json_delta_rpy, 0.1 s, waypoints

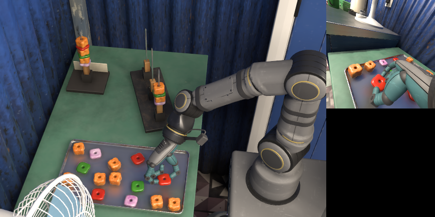R 353 89 803, -20 35 -91, 86 51 0, 17, tips 14 17 91, 14 59 91, 6 36 58. Base. Camera 260 753 1814, 10 -67 -74, -99 -14 0

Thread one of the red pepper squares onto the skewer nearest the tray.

{"arm": {"position": {"x": 10.8, "y": -52.2, "z": 66.4}, "rotation": {"roll": 0.0, "pitch": 0.1, "yaw": 0.0}, "grip": 0.17, "thumb": {"thumb_x": -0.2, "thumb_y": 1.8, "thumb_z": -1.0}, "index": {"index_x": -0.2, "index_y": -2.7, "index_z": 0.0}, "middle": {"middle_x": 0.0, "middle_y": 1.0, "middle_z": -1.9}}, "base": {"forward": 0.1, "left": 0.0, "turn_left": 0.0}}
